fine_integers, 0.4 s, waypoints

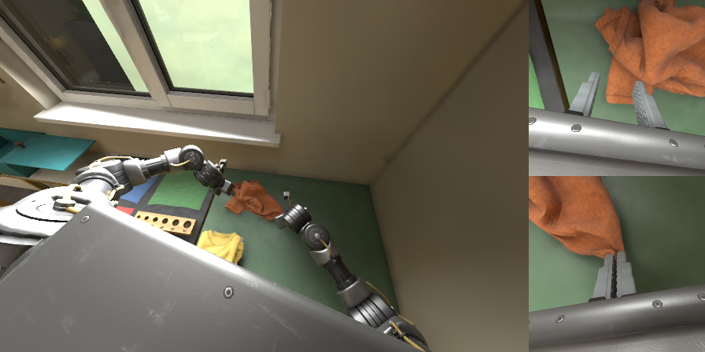R 455 66 55, 38 23 -90, 71 -70 12, 3. L 460 346 91, 29 -6 -95, -13 -99 3, 44. Base. Head 22 53. Camera 119 28 787, 56 23 -80, 38 -93 0
45472,6595,5547,-27515,-11973,-6920,323,45999,34613,9069,30544,-1986,4607,4400,0,0,0,3844,9254

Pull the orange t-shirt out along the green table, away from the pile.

45473,6593,5546,-27518,-11967,-6920,557,46170,34546,1773,30583,-2113,4328,4400,1,0,2,3820,9254
